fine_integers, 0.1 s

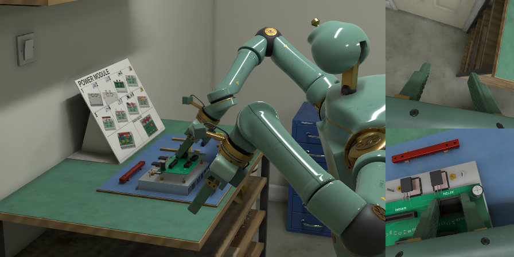R 578 -260 85, 56 -15 -82, -27 -96 -1, 34. L 515 346 184, 53 -11 -84, -21 -98 0, 60. Camera 491 1568 702, 3 -96 -29, -100 -3 1
57835,-25999,8539,28953,-4018,9233,3437,51462,34592,18372,29401,-3204,8736,5968

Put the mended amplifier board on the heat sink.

57890,-26048,8384,28961,-4030,9239,2482,51466,34594,18361,29401,-3201,8734,5968
